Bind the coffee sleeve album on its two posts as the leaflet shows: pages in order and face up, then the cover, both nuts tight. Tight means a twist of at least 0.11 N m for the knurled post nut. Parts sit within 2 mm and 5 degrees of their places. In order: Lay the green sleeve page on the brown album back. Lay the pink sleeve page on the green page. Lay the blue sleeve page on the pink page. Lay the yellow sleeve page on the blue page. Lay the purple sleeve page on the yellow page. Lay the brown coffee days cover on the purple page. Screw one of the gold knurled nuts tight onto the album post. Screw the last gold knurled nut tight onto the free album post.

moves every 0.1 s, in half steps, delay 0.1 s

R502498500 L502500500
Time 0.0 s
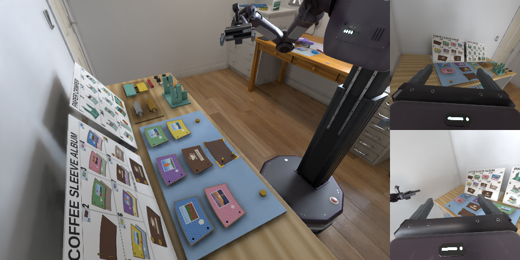C539 R541553451477507403404517524110e625578529 L609573325400507506505486599110e713589383

B504499502
B513498508
B525495516
B536493524
L491502496 B545492529
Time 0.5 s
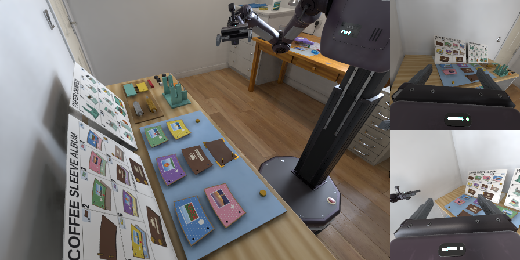C539 R532552443481507402403517520110e611578524 L606573320400507501500486599110e706589382

B551492532
B554491534
B552491534
B548492532
B541493527
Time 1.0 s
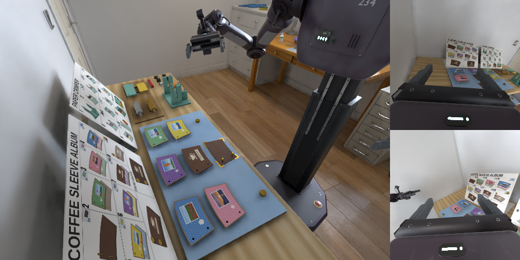C539 R504553415494507400402518507110e574578507 L592573303401508489488486598110e685589378

B532495520
B520497513
hold
hold
hold
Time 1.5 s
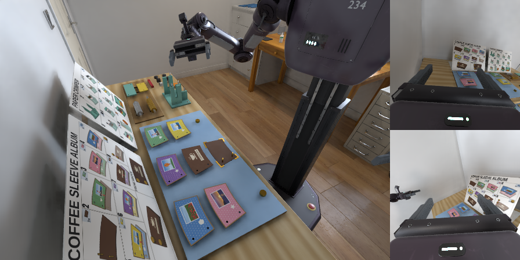C539 R496553406498507400402517503110e562578500 L590573297401507485484486598110e679588376

hold
hold
hold
hold
hold
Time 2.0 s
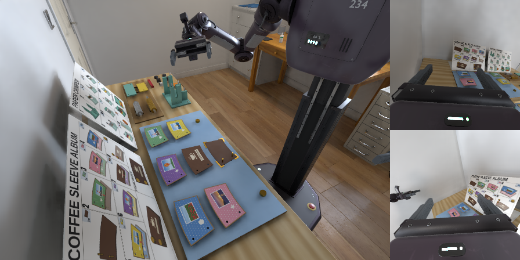C539 R496553405498507400402518503110e562578500 L589573297402508484484486598110e679589376

hold
hold
R494510499504498500484
R486526498510494502500
R473546497520488504500
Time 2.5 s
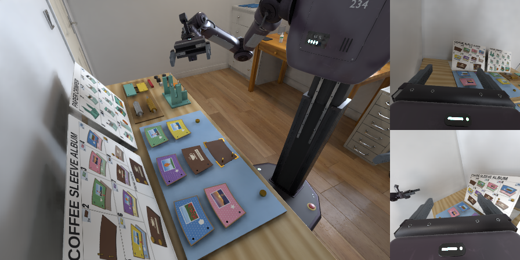C539 R495555405500511401401517501110e559576501 L590573297401507484484486598110e679589376

R462564497526484505500
R453578497533482505500
R451584498536480507500
R455578498533482510500
R460572498528484510500
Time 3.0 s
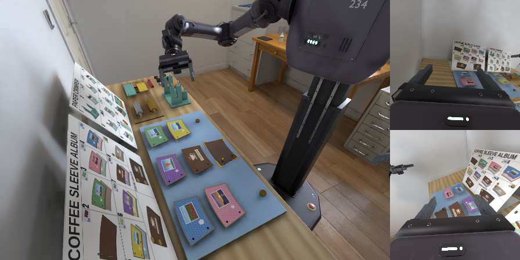C539 R482577404516539409401512488094e536556506 L589573297402508484483486598110e679589376

R463564499526486509500e431430483
R469552502522488510500e443450475
R473546501518490508500e454468471
R473544501518490508500e459488463
R471550502520490509500e459510449
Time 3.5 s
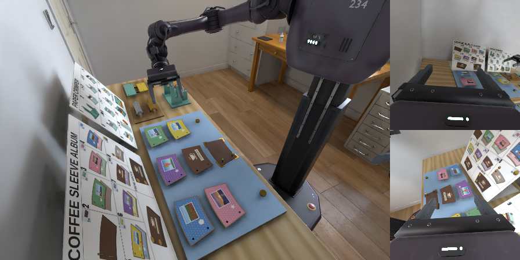C539 R472592405522558422403508478094e520543499 L589573297402507484483486598110e679588376

R465560500523488512500
R462568497525484513500
R460576498527482514500e453506417
R458582497526482516500e454492415
R463576499521484516500e466484428
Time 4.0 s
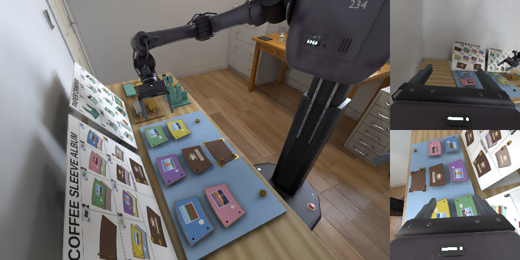C539 R460612405525576440406503465094e508546478 L589573297402508484483486598110e679589376

R471566501519488512500e472474440
R477554503513494510500e479478454
R486540503508496508500e489488469
R499526502e495498482
R502510501
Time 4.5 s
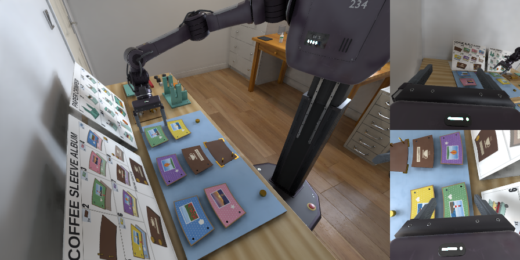C539 R455626405523584450409500459094e504542468 L589573297401507484484486598110e679588376

hold
hold
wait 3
R506496501
R507496499
hold
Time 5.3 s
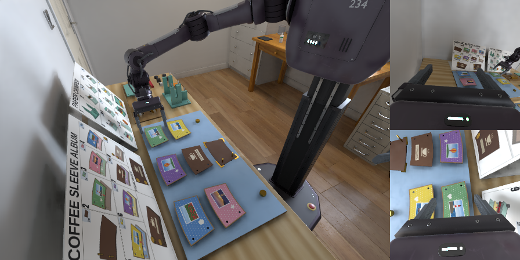C539 R455626405522584450409500459094e504542468 L589573297401507484484486598110e679588376

hold
hold
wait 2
R502506501
R501516503502500501500
R501528503e496502483
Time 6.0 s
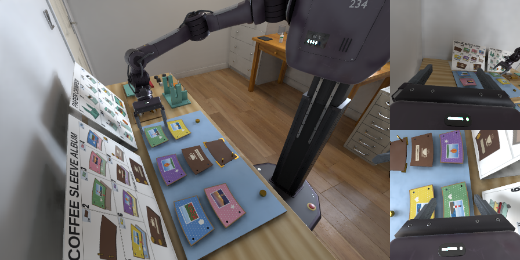C539 R455627405522584450409500459094e504542467 L589573297401507484484486598110e679588376

R500534504e495502481
R499526502e497504481
R502518501e499504487
R504508500
hold
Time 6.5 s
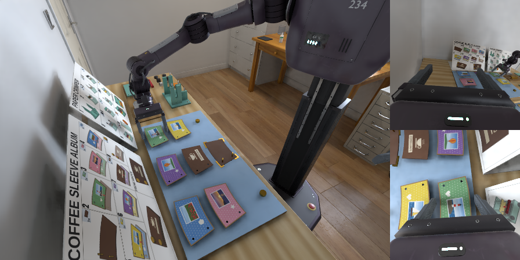C539 R454635405522584451409500459094e503543464 L589573297401507484484486598110e679589376

R502498501
R502498501500500500474
hold
hold
hold
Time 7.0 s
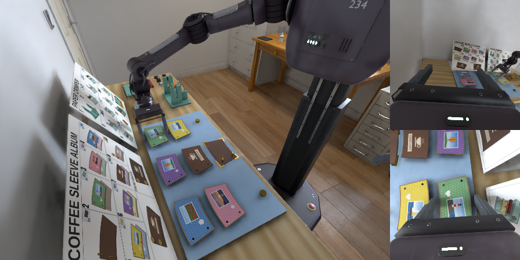C539 R454635406523584451409500459088e503543464 L589573297401507484484486598110e679589376

hold
hold
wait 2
R503484499
R505470498e498480514
R517460496e502476531
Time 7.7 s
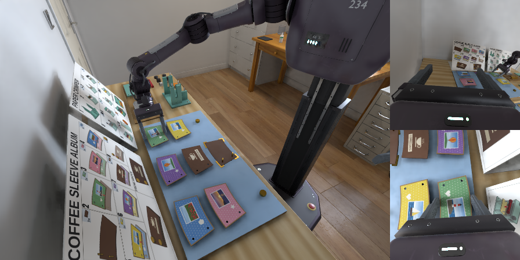C539 R454633405522584451409500459077e503541466 L589573297401507484484486598110e679588376

R534458491e507482544
R558464482e515486557
R579476473
R594488469
R599496467
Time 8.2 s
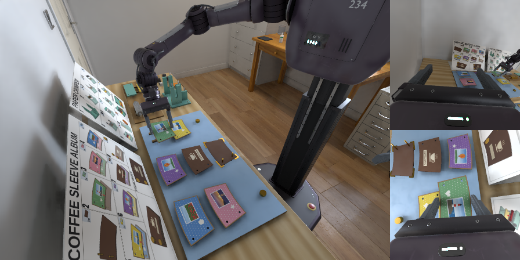C539 R468624401522584451409500459077e507537482 L589573298401507484484486598110e679589376

R600500465
R599500467
R594498469
R584498473
R561500481
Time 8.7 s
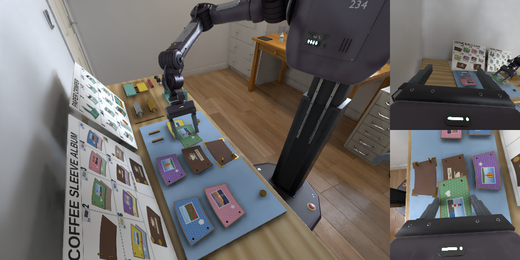C539 R495625392522584451409500459077e511538488 L590573297401507484484486598110e679589376

R538500488
R518500495
hold
R502498501
hold
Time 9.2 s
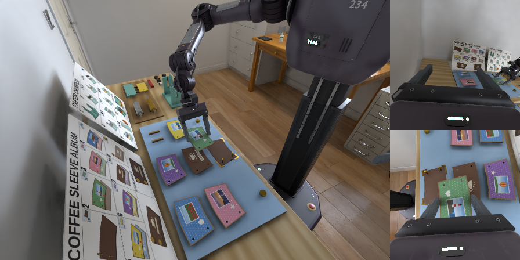C539 R502625389522584451409500459077e511538488 L590573297401507484484486598110e679589376

hold
hold
R499498502
hold
hold
R502500501
hold
hold
R502498501
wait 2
R512498497
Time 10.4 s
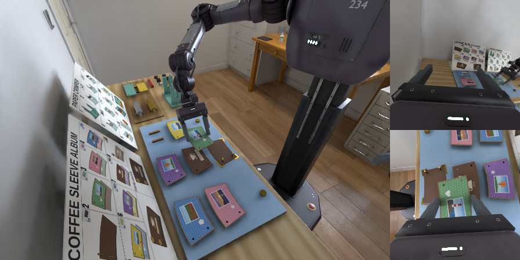C539 R501625390522584451409500459077e511538488 L590573297401507484484486598110e679589376

R528496490
R551496483502500501500
R569496477504500502500
R577500474504500502500
R571504476504500502500
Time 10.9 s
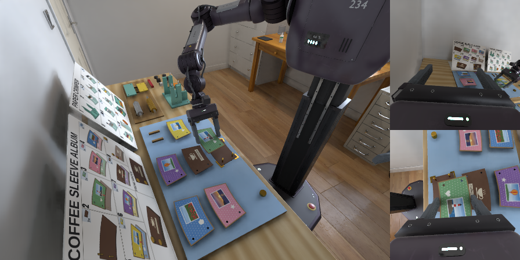C539 R515625384522585452409500459077e511540487 L590573297401507484484486598110e679589376

R550512485
R528518490
R512520497
R504516502
R501508503
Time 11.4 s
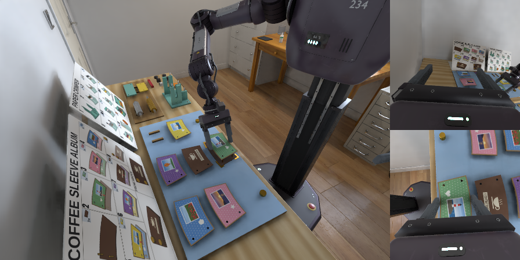C539 R522629382521586453409501459077e510543484 L589573297401507484484486598110e679589376

hold
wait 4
R503498499
R503500497
R503502497
R503506499
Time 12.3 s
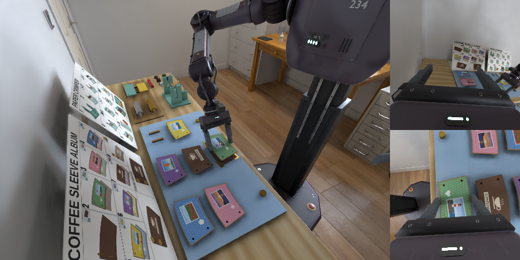C539 R523630382521586453409500459077e510544484 L590573297401507484484486598110e679589376

R502510501
R502510501
R501508503
R501504503
R502502501
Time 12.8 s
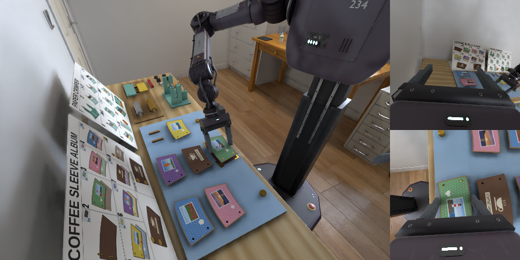C539 R523632381521586453409500459077e510545483 L590573297401507484484486598110e679589376

R504500500
R504500502
R503500503
R501502503
R501502498
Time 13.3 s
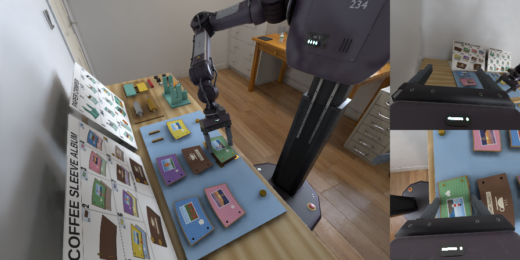C539 R523633382521586453409500459077e510545484 L590573297401507484484486598110e679589376

R499502497
R500504500
R502508501
R504510502
R501508503
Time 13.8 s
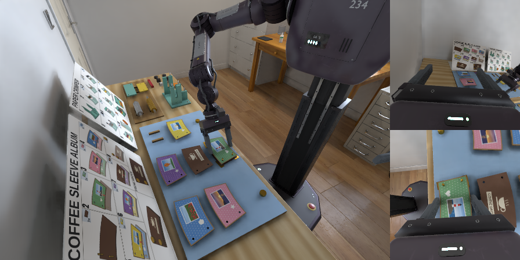C539 R523634381521586453409501459077e510546483 L590573297401507484484486598110e679589376

hold
hold
R502498501
hold
R502498501500498500517
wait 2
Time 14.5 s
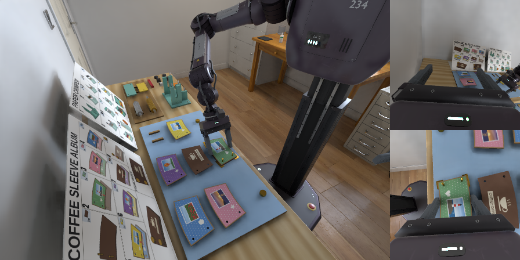C539 R523635382522586453409500458077e510546483 L590573297401507484484486598110e679589376

hold
hold
hold
hold
hold
R502492501
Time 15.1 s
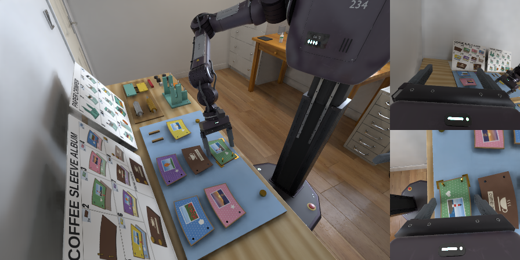C539 R523635381522586453409501458094e510546483 L590573297401507484484486598110e679589376

R502478501
R502464496
R502456490
R500458470498500499500
R498468440e481508453
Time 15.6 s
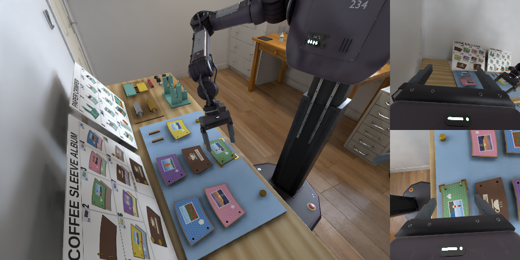C539 R523626378522585453409500458094e509544482 L590573297401507484484486598110e679589376

R496482413496500498500e476516429
R494492397494502498500
R496496394494500498500
R494494393494500499500
R495496395494502499500
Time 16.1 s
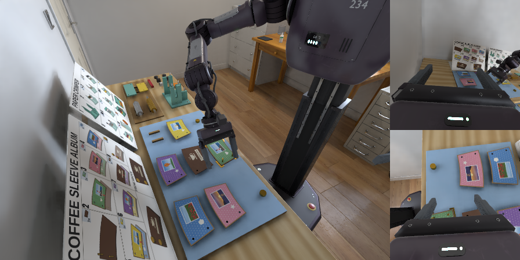C539 R521624351524583449409501458094e505550459 L589573297402507484484486598110e679588376

R495498395494502499500
R495502402494500499500
R495510415
R497518442496500498500
R499522473
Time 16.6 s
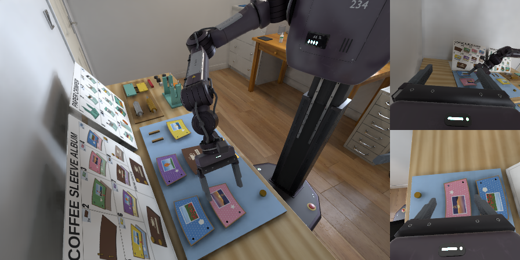C539 R520626326525580446409500458094e507553437 L590573297402507484483486598110e679588376

R500518496
hold
hold
hold
hold
R501510503500502500500
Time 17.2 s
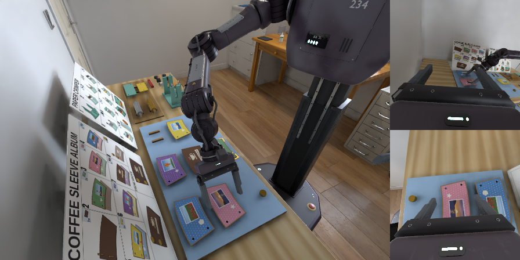C539 R519629325525580445409500459094e508554435 L590573297401507484484486598110e679588376

R500522504
R500526504
R498520504
R501510503
hold
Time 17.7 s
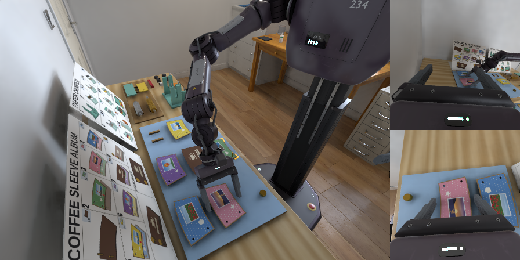C539 R519634326525580445409500460094e509557435 L590573297401507484484486598110e679588376

hold
R501498503499500502474
hold
R501500503500500500500
hold
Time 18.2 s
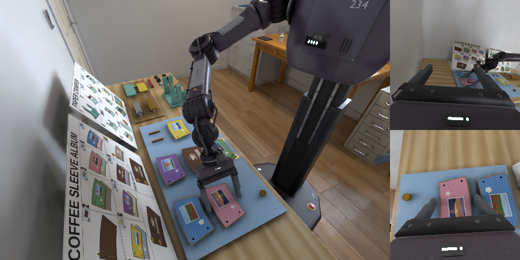C539 R519634326524580445409499460094e509557435 L590573297401507484484486598110e679588376

hold
hold
hold
hold
R499486502
R501472503
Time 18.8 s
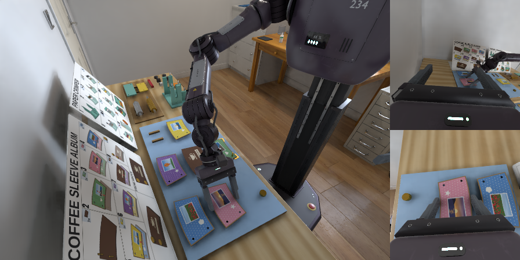C539 R519634326524580445409500460077e509556435 L590573297401507484484486598110e679588376

R501460513
R502458531
R504464556
R505474579502500501500
R505486594
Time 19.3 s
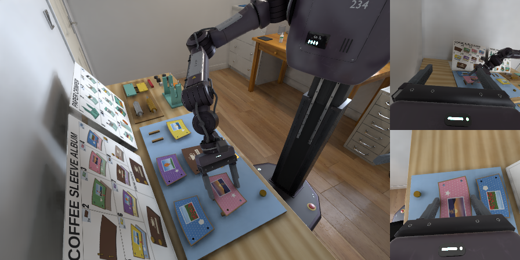C539 R520625334524580445408499460077e505552448 L590573297401507485484486598110e679588376

R505494598
R507498599503498499500
R507498599
R509500600
R507500599502500501500
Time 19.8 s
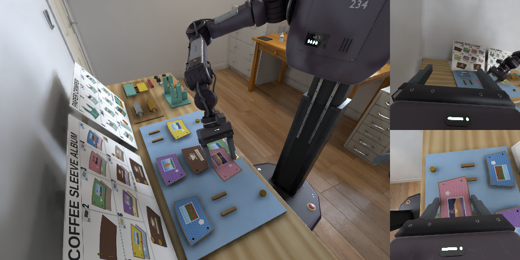C539 R521623361524581447409500459077e507547473 L590573297401507485484486598110e679588376

R506504592
R507510579
R506516553
R503520528
R502520510502500501500
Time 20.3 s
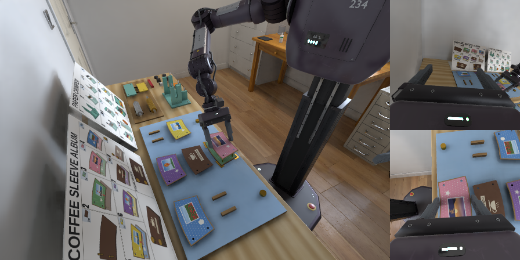C539 R523626381523582447409500459077e512542488 L590573298401507484484486598110e679588376

R501518503
hold
hold
hold
hold
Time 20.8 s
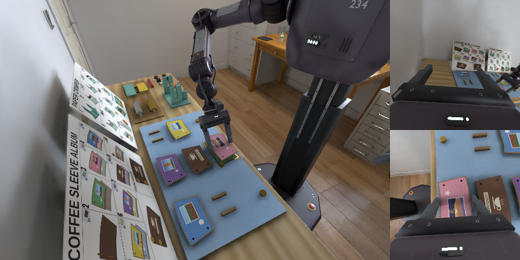C539 R523629382523582448409500459077e512542487 L590573297401507484484486598110e679588376

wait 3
R501500498
R501502498
R502504501
R504506502
R502506501
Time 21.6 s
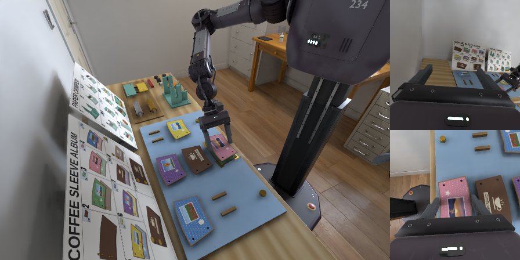C539 R523630382523582448409500459077e511543487 L590573297401507484484486598110e679588376

R502506501
R502508501
hold
R499502502
hold
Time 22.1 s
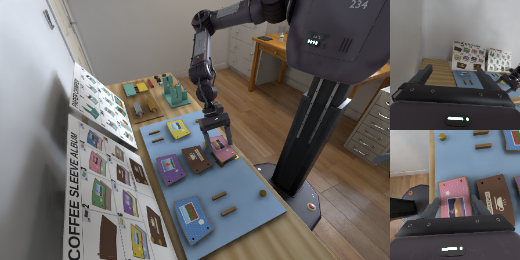C539 R522632382523582448409500459077e511544486 L590573297401507484484486598110e679588376

R504502502
hold
hold
R502500501
R500500500
R501502498
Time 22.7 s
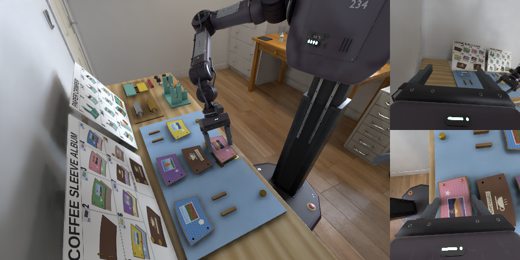C539 R523632382523582448409500459077e512544486 L590573297401507484484486598110e679588376

R500504500
R502508501
R504508502
R502504501
hold
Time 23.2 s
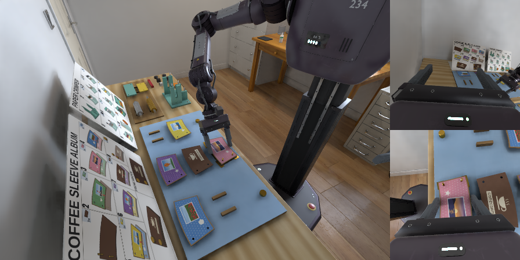C539 R523634382523582448409500459077e512545486 L590573297401507484484486598110e679588376

R502500501
hold
hold
R502498501500500500517
hold
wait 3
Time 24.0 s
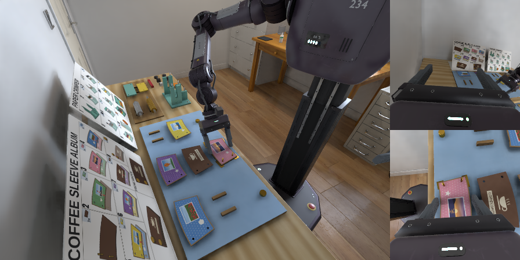C539 R523635382523582448409500459088e512545486 L590573297401507484484486598110e679588376

hold
R500492500
R500480500
R501468498
R500460496
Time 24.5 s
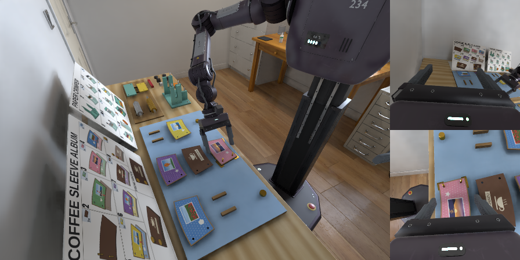C539 R523631382523582448409500459094e511544486 L590573297401507484484486598110e679588376

R492462477
R483470453
R473480432498500499500
R467490416
R466496407498500499500
